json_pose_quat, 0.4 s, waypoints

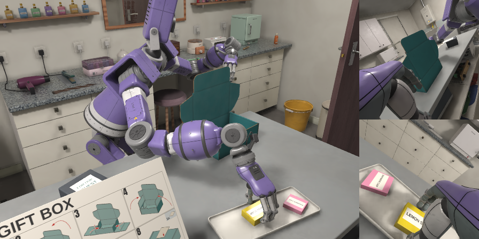R 557 -567 872, 0 0 -100, 69 -73 0, 57, tips 15 11 124, 21 83 126, 4 84 125, -13 85 122. L 420 199 998, -11 -38 -92, -10 92 -37, 51, tips 15 -14 125, 21 -80 125, 4 -80 125, -13 -80 122. Base. Camera 467 -1228 1467, -18 88 -44, 98 19 -3
{"right": {"position": [0.557, -0.567, 0.872], "rotation": [0.001, 0.929, 0.370, -0.001], "gripper": 0.057, "thumb": [0.015, 0.011, 0.124], "index": [0.021, 0.083, 0.126], "middle": [0.004, 0.084, 0.125], "ring": [-0.013, 0.085, 0.122]}, "left": {"position": [0.420, 0.199, 0.998], "rotation": [0.062, 0.038, -0.979, 0.191], "gripper": 0.051, "thumb": [0.015, -0.014, 0.125], "index": [0.021, -0.080, 0.125], "middle": [0.004, -0.080, 0.125], "ring": [-0.013, -0.080, 0.122]}, "base": [0.000, 0.000, 0.000]}

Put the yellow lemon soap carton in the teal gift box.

{"right": {"position": [0.557, -0.566, 0.861], "gripper": 0.061, "thumb": [0.015, 0.009, 0.124], "index": [0.021, 0.084, 0.126], "middle": [0.004, 0.085, 0.125]}, "left": {"thumb": [0.015, -0.014, 0.124], "middle": [0.004, -0.081, 0.125]}}
